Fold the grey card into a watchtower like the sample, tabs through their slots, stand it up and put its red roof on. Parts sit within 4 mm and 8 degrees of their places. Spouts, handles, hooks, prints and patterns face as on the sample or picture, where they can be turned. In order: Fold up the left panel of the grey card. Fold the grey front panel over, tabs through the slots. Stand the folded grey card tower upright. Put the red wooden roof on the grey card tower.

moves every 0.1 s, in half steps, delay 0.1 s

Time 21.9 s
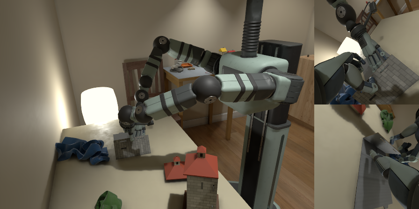C523 R474645480503599513469513406025t546587562i523622580m504629586r485622582e505545541 L466630458497599514522514403029t513489591i513432591m505464562r491466556e538563416

L501502496
hold
hold
hold
L506490479t500499500
L511482459
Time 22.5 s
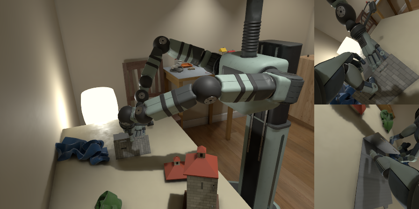C523 R474645480503599513469513406025t546587562i523622580m504629586r485622582e505545541 L466630458497599514522514404029t513490591i513432591m505464562r491466556e538564416

L517478444500496500500
L519478444497492500500
L521478457496480499500e526446464
L526478472494470497500
R504502501 L532484492494466495500
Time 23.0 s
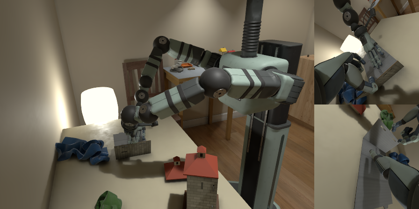C523 R474645480503599513469513406025t546587562i523622580m504629585r485622582e505545541 L470625446496599512530512405028t513489591i513432591m505464562r491466556e542553407

R503496497 L536494506494464492500
R501490496 L536502514494464492500
R501484496e501496490 L537502516494464495500
R501474499503494497500 L539502517494464495500
R499466504497490500500m500496504 L536502517496464493500
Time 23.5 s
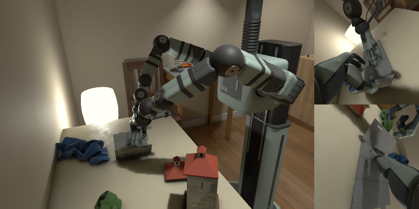C523 R473643479505599515469516406023t546587562i523622580m504624591r485622582e506543540 L479623447499600506560505420028t513489591i513432591m505464562r491466556e550537405

R492470512490482502500m500505496 L537502519494464492500
R492480517486474500500m500507493 L536502517494466492500
R489484520484472499500m500505495 L534502516496466493500
R489484520483472501500m500500499 L534502516496464493500
R489486520483472501500m500499500 L536504514496464493500
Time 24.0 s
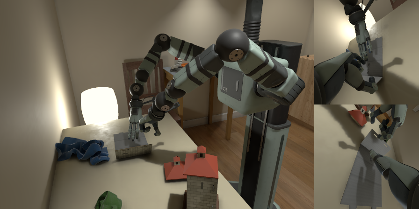C523 R471636482503600507487507401024t546587562i523622580m504626589r485622582e507543547 L489624451505600502583497445028t513489591i513432591m505464562r491466556e554528410

R489484520483470501500m500503496 L537504516496464493500
R489484520483470501500 L537504516494466492500
R491486519484472502500 L536502517494466492500
R491488516486476500500 L537502516496464493500
R493490513489482500500 L536502514496464493500e500492535
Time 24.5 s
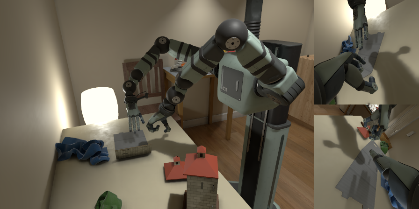C523 R468632487502600491515491402024t546587562i523622580m504626590r485622582e507547553 L498625456512599500596488475028t513489591i513432591m505464562r491466556e555522420

R497494506494490500500 L533502512496468493500
R501496501 L529502510497474494500
L519502506499484499500
hold
hold
